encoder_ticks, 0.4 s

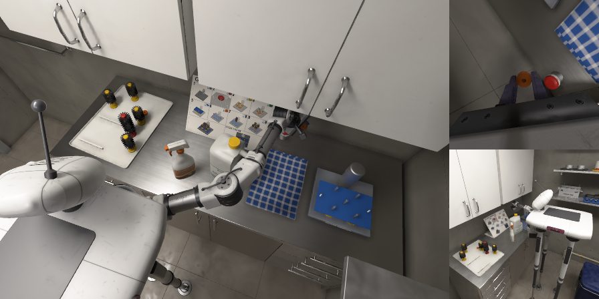R joints 69 106 -97 56 82 -57 -59, 849 -533 219, 49 -49 -72, -60 41 -69, 28. Torso joints 680. Base. Camera 71 -382 1124, 51 14 -85, 30 -95 3
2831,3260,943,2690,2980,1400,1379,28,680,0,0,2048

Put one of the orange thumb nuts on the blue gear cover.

2832,3261,943,2691,2979,1399,1381,17,680,9,-65,2034
